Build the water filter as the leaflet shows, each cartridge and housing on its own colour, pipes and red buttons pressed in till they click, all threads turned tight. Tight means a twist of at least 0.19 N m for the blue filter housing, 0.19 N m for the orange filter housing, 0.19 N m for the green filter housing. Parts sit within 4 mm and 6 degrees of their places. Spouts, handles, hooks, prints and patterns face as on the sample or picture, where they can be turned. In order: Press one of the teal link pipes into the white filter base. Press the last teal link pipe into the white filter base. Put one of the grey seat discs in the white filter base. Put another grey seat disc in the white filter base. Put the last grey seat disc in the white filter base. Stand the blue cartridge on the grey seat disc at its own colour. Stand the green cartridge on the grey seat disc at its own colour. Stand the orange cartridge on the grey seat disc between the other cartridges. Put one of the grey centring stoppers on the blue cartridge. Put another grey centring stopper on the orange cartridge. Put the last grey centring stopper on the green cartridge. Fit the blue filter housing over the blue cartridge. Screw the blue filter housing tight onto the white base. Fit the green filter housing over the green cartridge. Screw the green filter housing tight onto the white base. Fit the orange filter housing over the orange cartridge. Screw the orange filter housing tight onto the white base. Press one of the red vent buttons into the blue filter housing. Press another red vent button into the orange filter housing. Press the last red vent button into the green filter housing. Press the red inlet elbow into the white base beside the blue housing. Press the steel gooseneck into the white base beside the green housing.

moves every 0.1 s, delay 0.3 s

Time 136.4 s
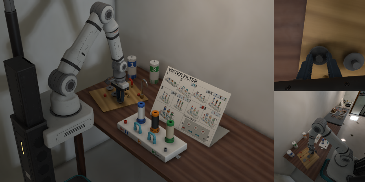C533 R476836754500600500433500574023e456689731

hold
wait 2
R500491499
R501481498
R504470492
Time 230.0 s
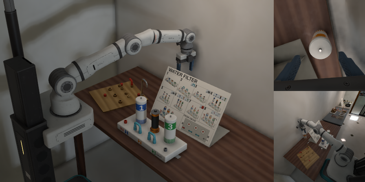C533 R572798769499600501584500555080e492729723

R500514501500493500500
R500519500
R500522500
R500522500
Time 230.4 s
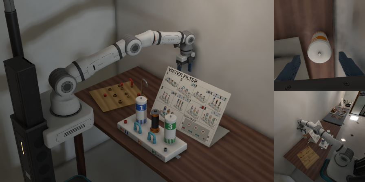C533 R572801770500600500573500568080e492730724

R499520500
R500517500500500500460
R500510500500500500460
R500505500500500500460
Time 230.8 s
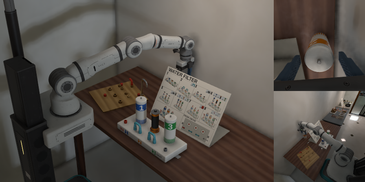C533 R572810770500600500572500570080e493734724

R500501500500500500460
R500500500500500500460
R500500500500500500490
R500500499500500500490
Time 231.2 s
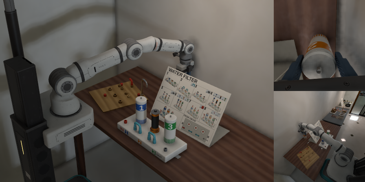C533 R572815770500600500572500570060e493737724

R500500499500500500490
hold
hold
hold
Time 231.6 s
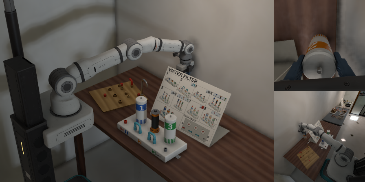C533 R572815770500600500572500570059e494737724

R499490499
R498479497500499500500
R497464494500498499500
R495455491500497500500
R494449489500496500500
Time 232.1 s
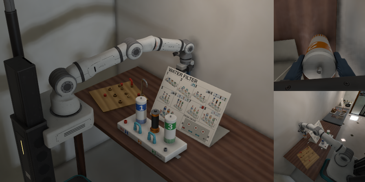C533 R572813770500600500572500570059e493736724

R494448487500495500500
R494447487500495500500
R494448487500496501500
R494448488500496501500
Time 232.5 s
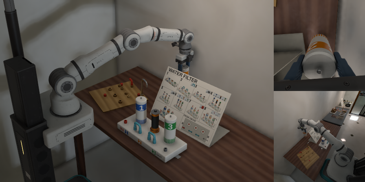C533 R570794766501600500568499574059e490721721

R494448488500495500500
R494448488500495500500
R494448487500495500500
R494450486500495500500
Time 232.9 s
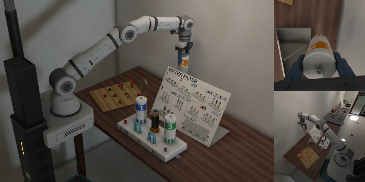C533 R567771761500600501562500578059e486708717

R493452484500495500500
R489464479500493500500
R486478472500489500500
R482492463500486500500
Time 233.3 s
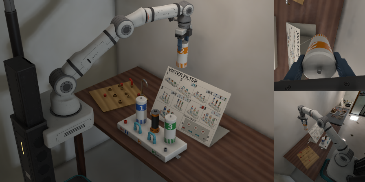C533 R565749755500600501556499583059e482700713

R478501455500484501500
R476506453500482501500
R476509453500482500500
R477513453499483500500
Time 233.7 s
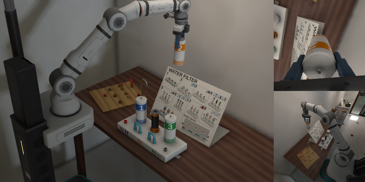C533 R558741741500600501541499591059e474687705

R478516454499483500500
R478518455500483501500
R478518456500483501500
R478518456500483500500
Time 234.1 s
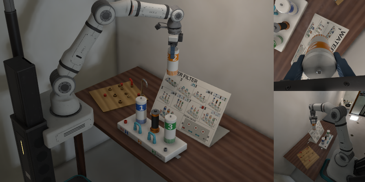C533 R548746721500600501515499599059e462673693

R478519456500483500500
R478519455500483500500
R478519455499483501500
R479518457499484501500
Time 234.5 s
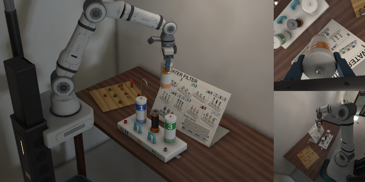C533 R538755701500600501489499599059e453667684

R481517461500485500500
R485515469500488500500
R489511479500492500500
R494505490499496500500
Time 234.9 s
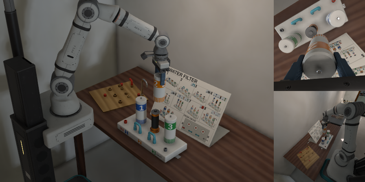C533 R529763682500600501465499594059e446664677

R498501497
hold
hold
R501503501
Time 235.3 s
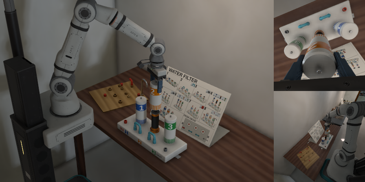C533 R525767674500600500455500590059e444663674

R502509501
R502521501
R501531500
R500536500
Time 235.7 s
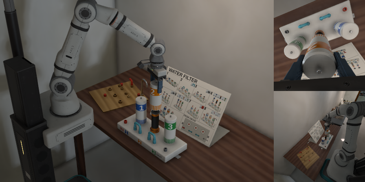C533 R525768674500600500456500590059e445663674

R499537500
R499536500
R499535500
R500530500
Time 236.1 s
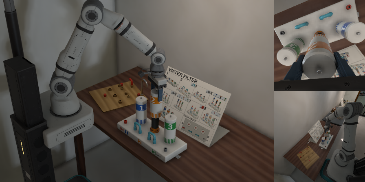C533 R526782674500600500456500590059e451666675

R500524500
R500517500
R499513500
R500510500
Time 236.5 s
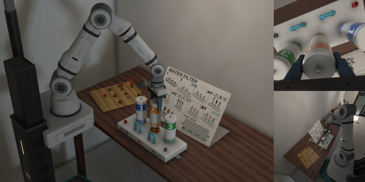C533 R526797674500600500456500590059e460671675

R500508500
R500504500
hold
hold
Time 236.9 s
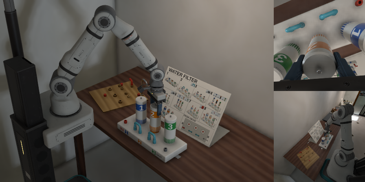C533 R526803674500600500456500590059e465673675

R502500500500520499500
R502500500500541499500
R502500500500549499500
R502500500500550499500
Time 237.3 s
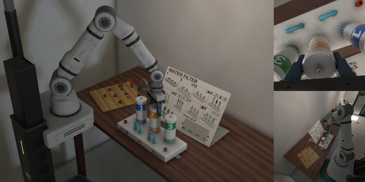C533 R525803674500600500459500591059e465674675

R502500500499550499500
R502500500499550499500
R502500500499550499500
R502500500499550499500
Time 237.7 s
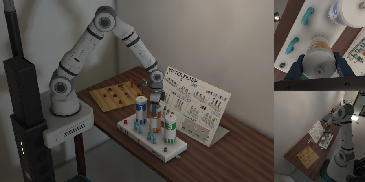C533 R525803674500600501529499596059e466674674

R502500501499549500500
R502500501498549500500
R502500501498550500500
R503500501498550500500
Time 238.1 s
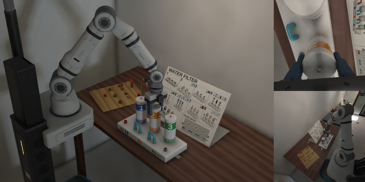C533 R525804674500600501586499551059e465674674

R503500501498550500500
R503500501499550500500
R503500501499550500500
R503500501499550501500
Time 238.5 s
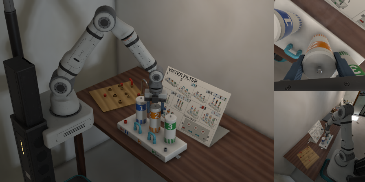C533 R525804674501600501598499479059e465674674

R503500501499550501500
R503500501499546501500
R503500500499529500500
R503500500499511500500
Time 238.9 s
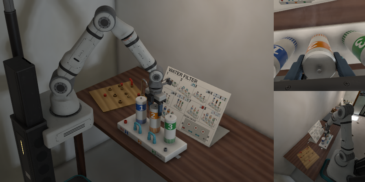C533 R525804674501600500558500419059e465674674

hold
hold
R503500500499501501510
R503500500499498501500
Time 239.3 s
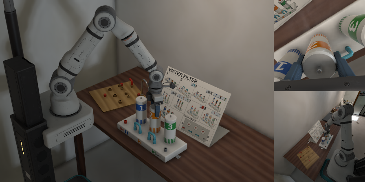C533 R525804674501600500526500404059e465674674

R503500500500479500500
R500500500500459500500
R499499500500450500500
R500500500500448501500
R500500500500447501500
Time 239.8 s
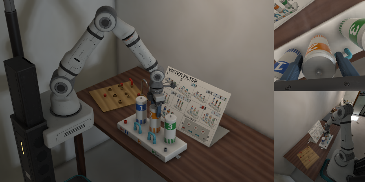C533 R526804674500600500538500408069e466674675

R500500500500447500500
R500499500501447500500
R500500500501447500500
R500500500501447500500
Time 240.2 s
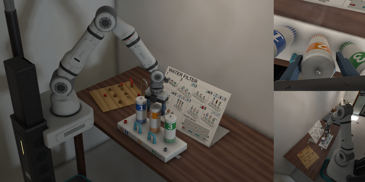C533 R526804674500600500592500461069e466674675

R499500500500447500500
R500499500500447500500
R500500500500448500500
R500500500500448500500
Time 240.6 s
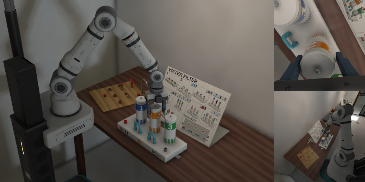C533 R526804674501600501592499538069e466674674

R500500500501447501500
R500500500501447501500
R500500500500447500500
R500500500500447500500
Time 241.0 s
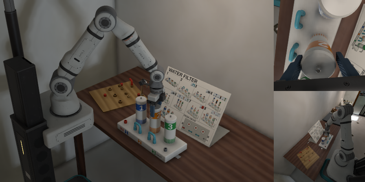C533 R526804674501600500538500593069e466674675

R500499500500447500500
R500500500501447500500
R500500500501447500500
R500500500500448500500
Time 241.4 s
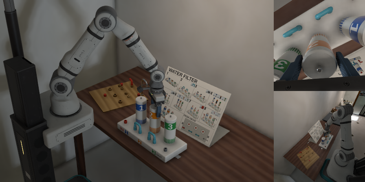C533 R526804675500600500460500591069e466674675

R500500500500448500500
R500500500500447500500
R500499499501447500500
R500499500501447500500
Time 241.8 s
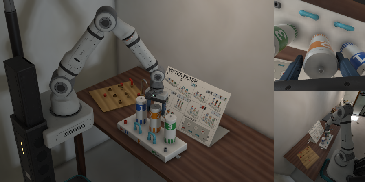C533 R526804675500600500406500535069e466674675

R500500500500447500500
R500500500500447500500
R500500500500451500482
R500500500500469500500
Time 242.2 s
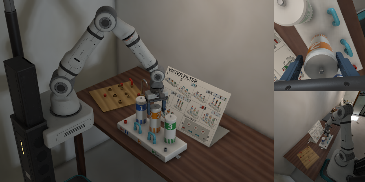C533 R526804674500600500409500458069e466674675

R499500500500491500500
R501500501500519500500
R501500501500542500500
R501500501500552500500
